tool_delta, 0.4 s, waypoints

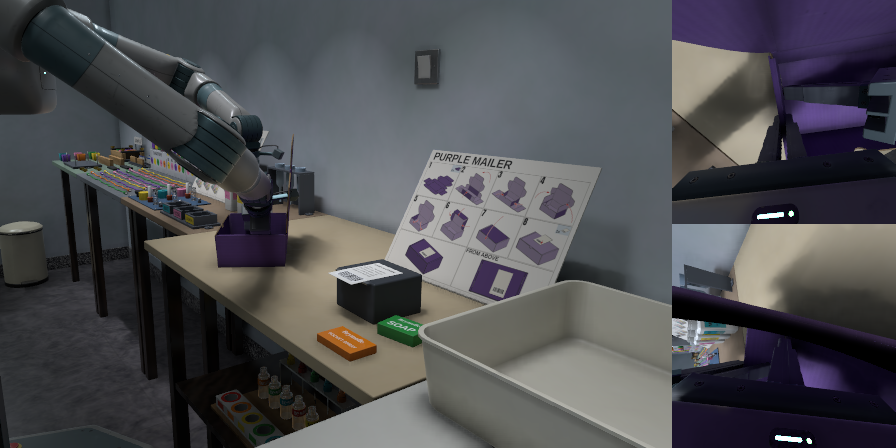R -186 367 1457, -1 64 76, 7 76 -64, 0. L -234 340 1476, 0 100 0, 6 0 -100, 8. Base. Camera 386, 0 22 98, 100 0 0

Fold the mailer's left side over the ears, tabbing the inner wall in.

R500504509500501501500 L500501508499500501492 B500500500
